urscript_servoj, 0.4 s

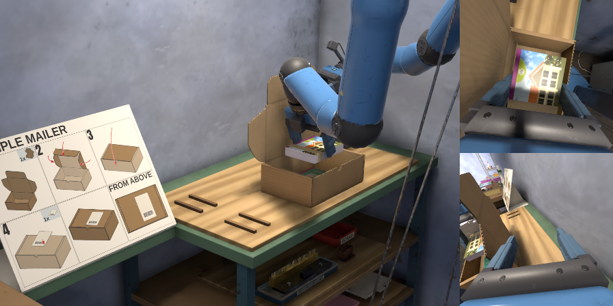R joints 18 32 47 69 -90 78, 630 -172 1045, 21 91 -34, 97 -23 -1, 80. L joints -22 4 98 20 -90 122, 446 -16 975, 6 -39 -92, -99 -14 0, 91. Torso joints 845. Base. Camera -796 1323 1606, 72 -61 -34, -65 -76 0
servoj([0.3093, 0.5567, 0.8187, 1.2105, -1.5763, 1.3697]) # right
rq_move(38) # right
servoj([-0.3886, 0.0731, 1.7094, 0.3456, -1.5696, 2.1351]) # left
rq_move(7) # left
set_torso([0.845])
set_base([0.000, 0.000, 0.0000])

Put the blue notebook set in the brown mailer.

servoj([0.3094, 0.5539, 0.8234, 1.2090, -1.5754, 1.3721]) # right
servoj([-0.3929, 0.0752, 1.6666, 0.3455, -1.5289, 2.1250]) # left
rq_move(33) # left
